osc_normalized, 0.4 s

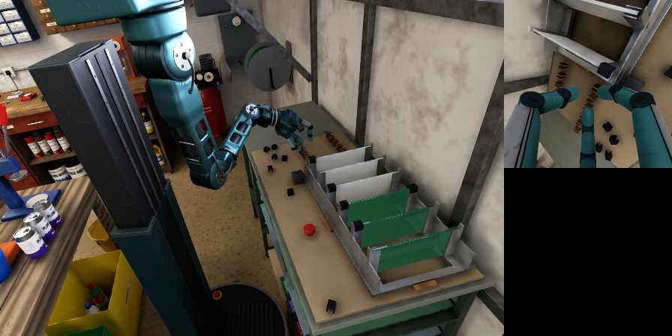R 400 302 190, 54 18 -82, -84 0 -55, 30, tips 0 -23 151, 20 12 152, -20 12 152. Base. Camera 307 -666 766, -10 82 -57, 99 3 -14

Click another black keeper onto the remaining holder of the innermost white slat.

[-0.292, 0.398, 0.091, 0.483, 0.345, -0.417, 0.56, 0.000, 0.000, 0.000, 0.000, 0.000, 0.000, 0.000, 0.000, 0.000, 0.000, 0.000, 0.000]
